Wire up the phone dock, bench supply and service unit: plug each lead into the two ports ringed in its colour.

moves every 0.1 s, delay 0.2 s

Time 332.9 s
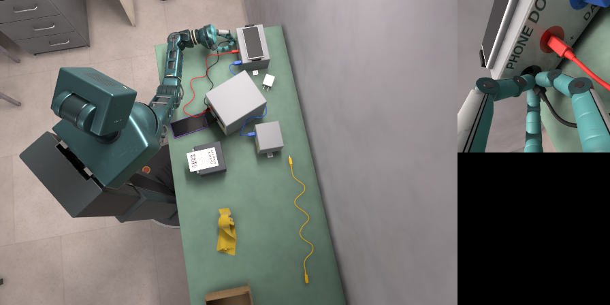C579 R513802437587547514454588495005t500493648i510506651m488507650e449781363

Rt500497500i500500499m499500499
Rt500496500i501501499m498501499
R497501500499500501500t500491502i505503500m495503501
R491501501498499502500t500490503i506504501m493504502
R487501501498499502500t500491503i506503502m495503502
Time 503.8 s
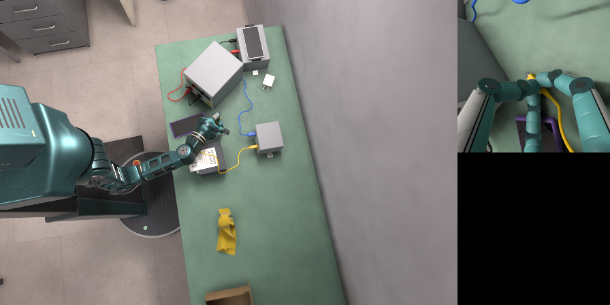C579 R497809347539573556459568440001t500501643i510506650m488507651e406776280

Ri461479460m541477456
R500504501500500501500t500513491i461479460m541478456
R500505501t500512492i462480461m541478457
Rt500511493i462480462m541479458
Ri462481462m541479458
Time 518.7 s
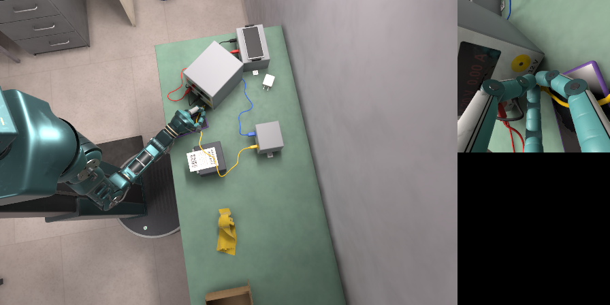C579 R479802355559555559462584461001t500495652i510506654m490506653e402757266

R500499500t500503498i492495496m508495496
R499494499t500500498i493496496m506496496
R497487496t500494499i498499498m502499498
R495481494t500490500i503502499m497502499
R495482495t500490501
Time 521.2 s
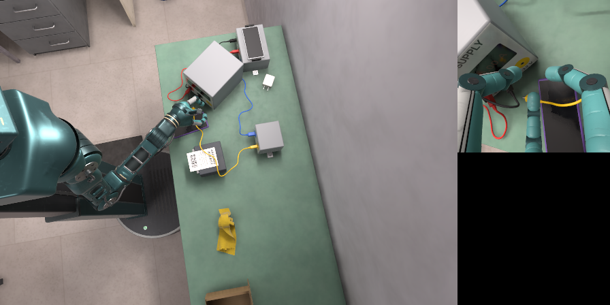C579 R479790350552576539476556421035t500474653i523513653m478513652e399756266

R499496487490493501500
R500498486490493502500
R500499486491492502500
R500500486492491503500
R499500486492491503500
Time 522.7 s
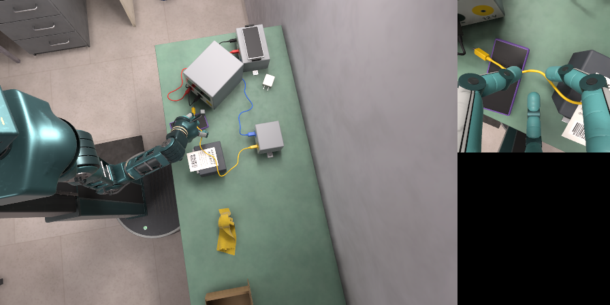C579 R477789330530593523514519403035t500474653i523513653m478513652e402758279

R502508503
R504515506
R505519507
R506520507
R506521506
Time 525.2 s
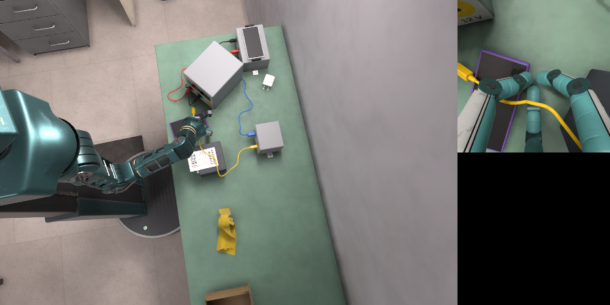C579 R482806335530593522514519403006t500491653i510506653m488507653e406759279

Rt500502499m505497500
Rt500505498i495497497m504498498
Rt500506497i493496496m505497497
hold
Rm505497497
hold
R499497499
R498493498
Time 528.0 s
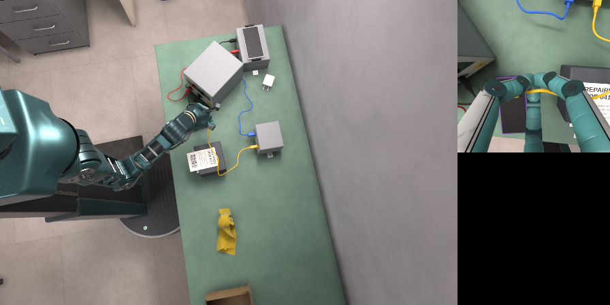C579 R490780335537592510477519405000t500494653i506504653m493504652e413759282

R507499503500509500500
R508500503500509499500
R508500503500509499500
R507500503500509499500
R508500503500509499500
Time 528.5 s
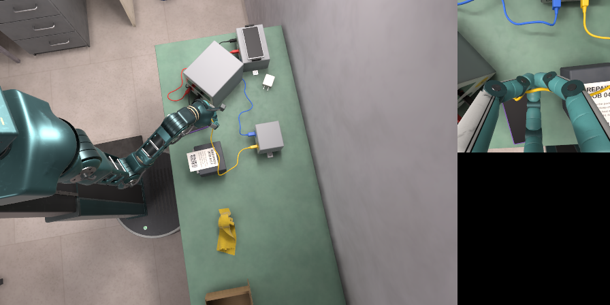C579 R494780336539592503462519410000t500494653i506504653m493504652e416759284

R508500503500509499500
R507499502500508500500
R505499502500506500500
R503500501500504499500
hold
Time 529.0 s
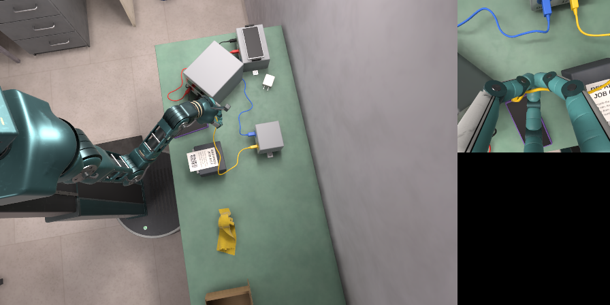C579 R498780338540592497448520417000t500494653i506504653m493504652e420759287

hold
hold
hold
hold
hold
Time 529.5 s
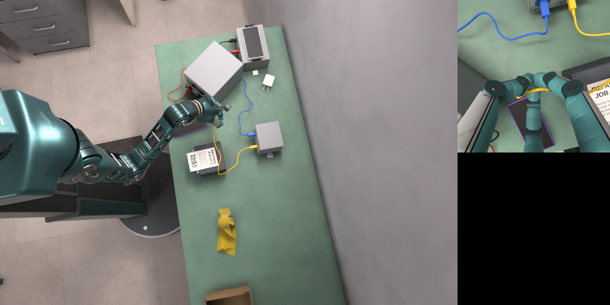C579 R499780338541591496446520418000t500494653i506504653m493504652e420759287

hold
hold
hold
hold
hold
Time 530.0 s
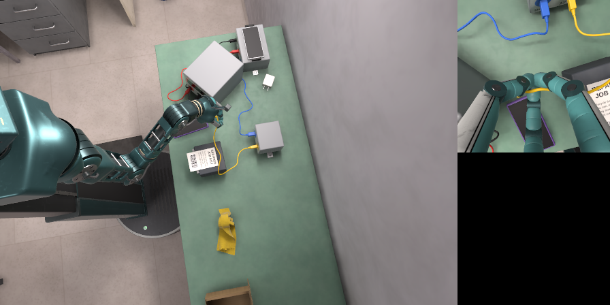C579 R499780338541591496446520418000t500494653i506504653m493504652e420759287

hold
hold
hold
R508498501
R516496502500500499500
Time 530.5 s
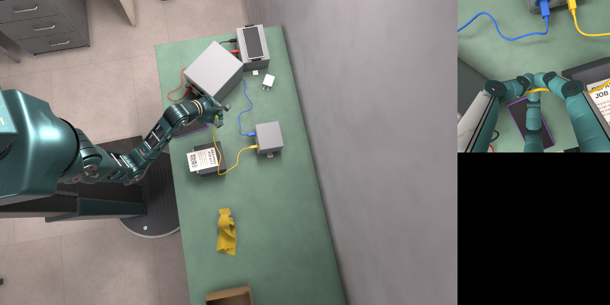C579 R499780338541591496446520418000t500494653i506504653m493504652e420759287

R521495503500500498500
R522494504500500497500
R522494503500500497500
R521494503500500498500
R519496502500500498500
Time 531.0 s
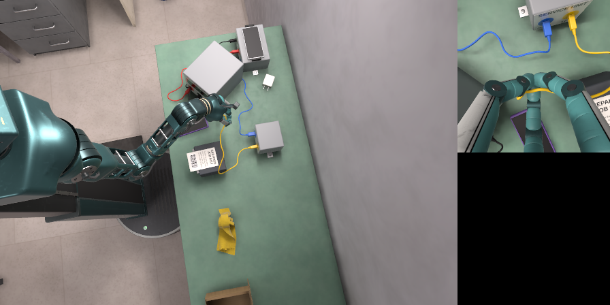C579 R508778339543590496447522418000t500494653i506504653m493504652e425758291

R517499502500500498500
R509505501
R501510499
R496513498
R495513498
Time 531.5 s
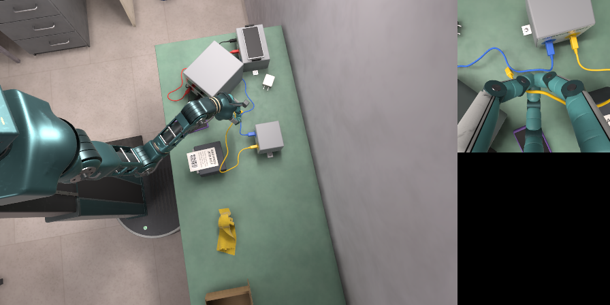C579 R516778339546589495447523418000t500494653i506504653m493504652e431757294

R494513499500500501500
R493512498
R492513498500499501500
R489515497500499501500
R486514496501499501500
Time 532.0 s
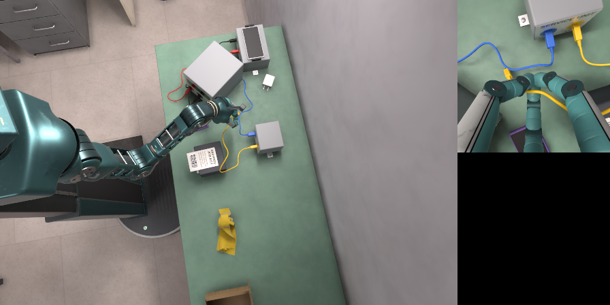C579 R513785338545589496447523418000t500494653i506504653m493504652e427758291

R483514496501499501500
R482514496500499502500
R482514496500498502500
R483513495500498501500
R482512495500498501500
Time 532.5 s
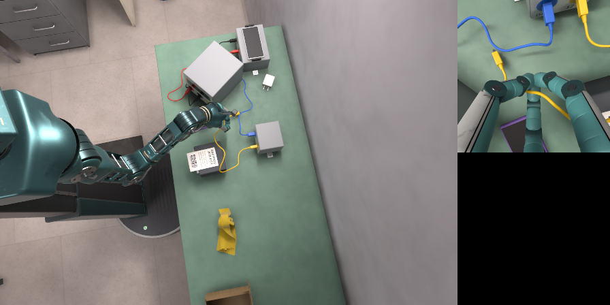C579 R505793337543590497448521417000t500494653i506504653m493504652e420759286

R481511495500498502500
R481510494500498502500
R481510494500497501500
R480509494500497501500
R481508495500497502500
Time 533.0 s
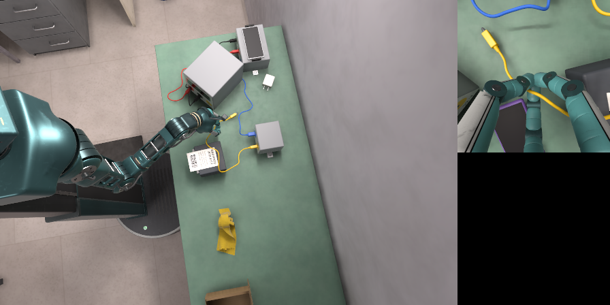C579 R495799334541591499451520415000t500494653i506504653m493504652e412759281

R484507495
R491504497500499501500
R497501499
hold
hold
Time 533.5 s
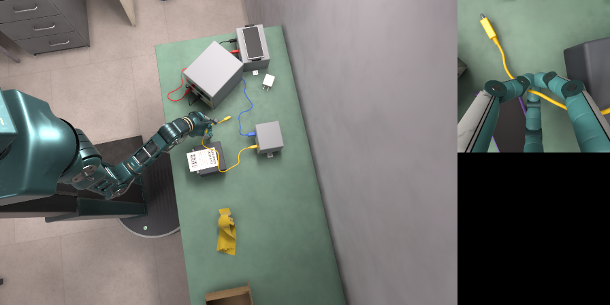C579 R487802332539592501454520413000t500494653i506504653m493504652e405758275

Ri485491490
Rt500506496i492495494m507496495
Rt500491499i505503498m494503499
Rt500482499i514508499m486508500
Rt500482500i515509500m485508501
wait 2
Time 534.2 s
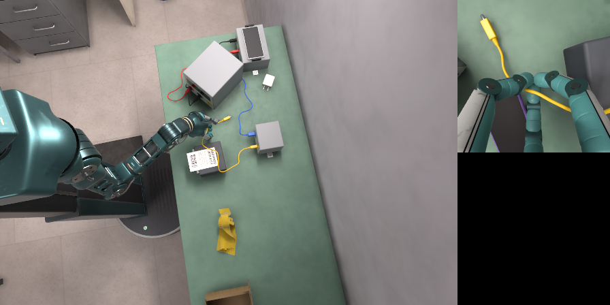C579 R487802332539592500454519413007t500487652i510506651m490506651e405758275

hold
hold
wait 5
R499499500
R497495500
R495489500
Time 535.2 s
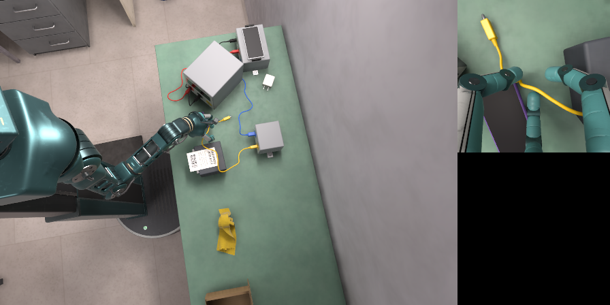C579 R487802332539592500454520413034t500475653i522513652m478513653e405758275

R495486500
R494485500
R495485500500499500500
R496484501500498499500
R498481502500497499500
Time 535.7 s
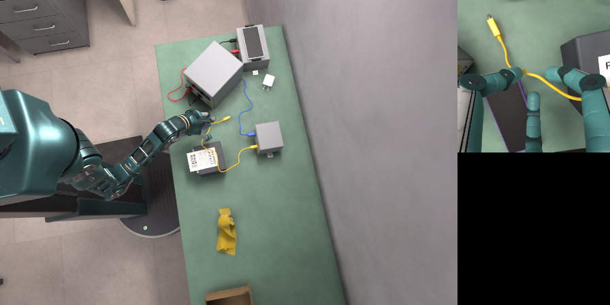C579 R484796332539592501454520413034t500475653i522513652m478513653e405758274

R500479503500496498500
R502480503500496498500
R503484503500496498500
R502490502
hold
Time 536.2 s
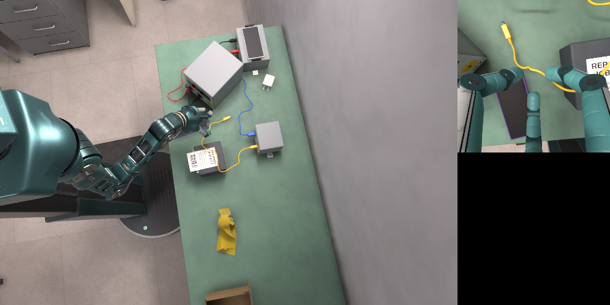C579 R484786333541591503461521410034t500475653i522513652m478513653e406758275

hold
hold
R502503501503500500500t500503499i498499499m503498499
R504505502507499501500t500510497i489494496m512493495
R505506503511499501500t500503499i498499499m504498499
R505507503514499501500t500509497i489494496m511494495
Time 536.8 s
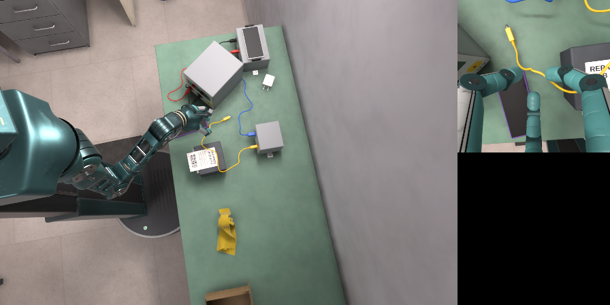C579 R485785334542591505462523410033t500475653i522513652m478513653e406758275

R506508503515499501500t500496501i504502502m495503502
R506509503514500501500
R505509503514500501500t500494502
R505509503514500501500
R505509503514500501500
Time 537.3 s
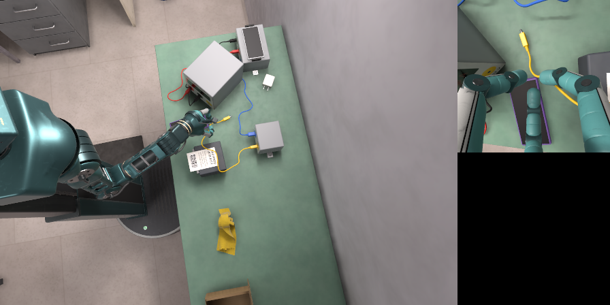C579 R488789336540587527463543418023t500480651i517510651m484509651e401758275

R505508504515501501500
R505506505515502501500
R506504505514503500500
R507503506513505499500
R507503507512507500500
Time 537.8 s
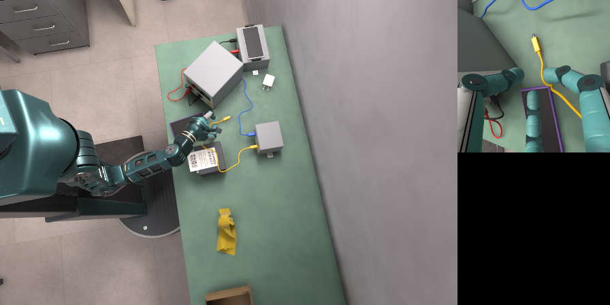C579 R490793339540578549461562432029t500477652i520511652m480511652e398757277

R506505509509510501500
R505507509506512501500
R504509508502513502500
R503509506500514502500
R503506506499514501500
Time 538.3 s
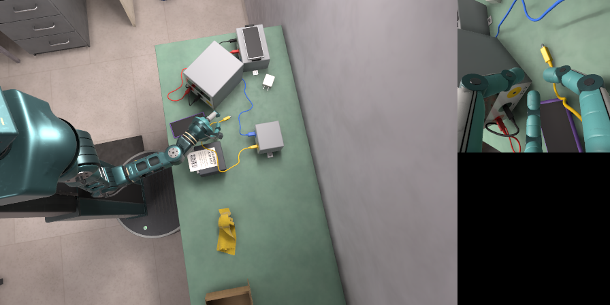C579 R494795343548568556452574452029t500477652i520511652m480511652e399757276

R502505504497514500500
R503504504497514500500
R503504503497514499500
R502504503497511499500
R501504502498508500500
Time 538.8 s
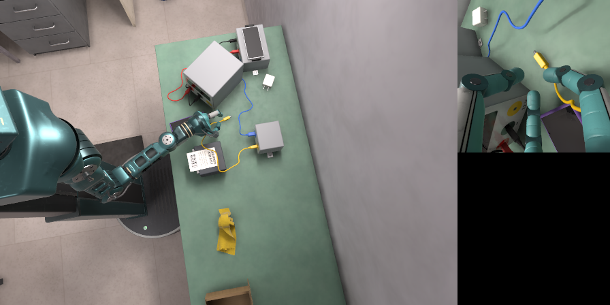C579 R496799345559570540440571464029t500477652i520511652m480511652e403758272

R501502501499505500500
hold
hold
hold
R507503502
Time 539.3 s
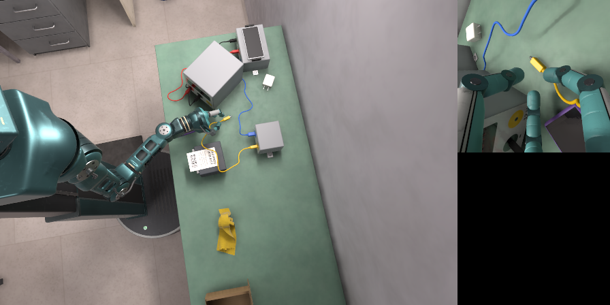C579 R497800346564571530436571470029t500477652i520511652m480511652e407758273

R514506505
R517507506
R516507505500499501500
R510508504
R504509502
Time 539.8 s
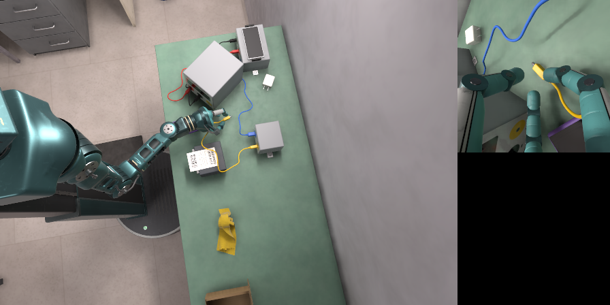C579 R502802347564571530436571470029t500477652i520511652m480511652e410759277

R501509501
R500509500
R500509499
R500508500
R500505500
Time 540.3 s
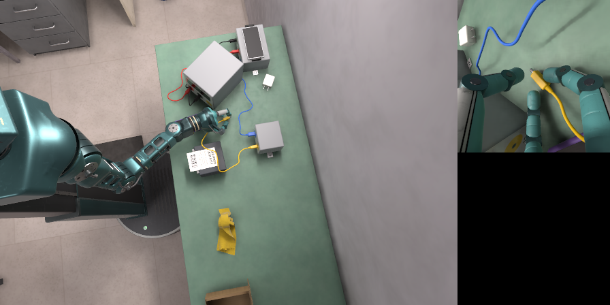C579 R504807348563571531436570469029t500477652i520511652m480511652e412759280

hold
R500502500500500500500i501501501m499501501
hold
hold
Rt500502500i499500501m501500501
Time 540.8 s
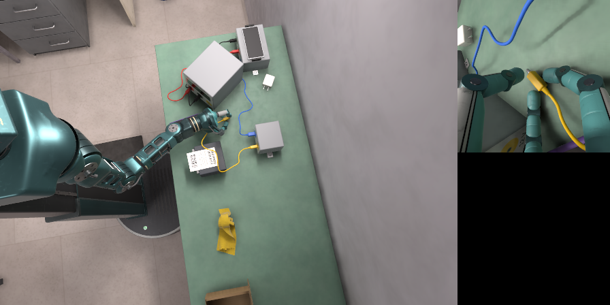C579 R504809348564571531436571470028t500477652i519511652m481511652e413759281

Rt500508501i494497501m506497501
Rt500504499i496498499m504498499
Rt500517492i479488488m521488488
Rt500531480i464479469m537479469
Rt500537472i458476456m542476456
Rt500524481
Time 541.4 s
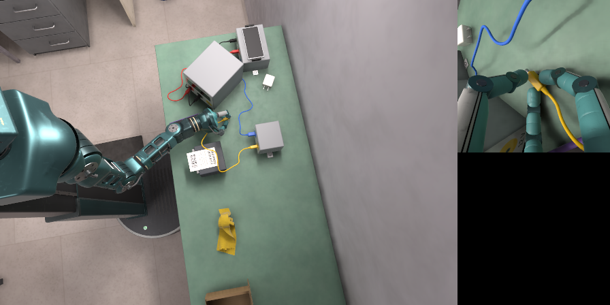C579 R504809348564571531436571469013t500485651i513507650m487507650e413759281

R499500500t500516487m541477456
Rt500515489i459477456
R500502500
R500503500t500514489m541477455
R500504500
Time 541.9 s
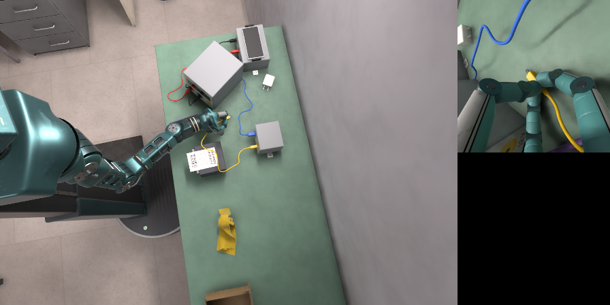C579 R504809348564571531436571469001t500502641i511506649m489506650e413759281

hold
Rt500517487i459477457m541477457
hold
R500504501
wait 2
R501498501t500516488i460477459m540477459
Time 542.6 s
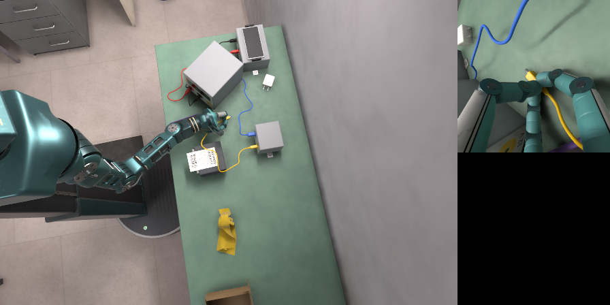C579 R504809348564570531437571470001t500502642i511506650m489506650e413759281

R500491500
R500485500t500515488i461477460m539477460
R500483500t500514489i462478463m538478463
R499484499t500512491i464479467m536479467
R499487499t500511492i466480469m534480469
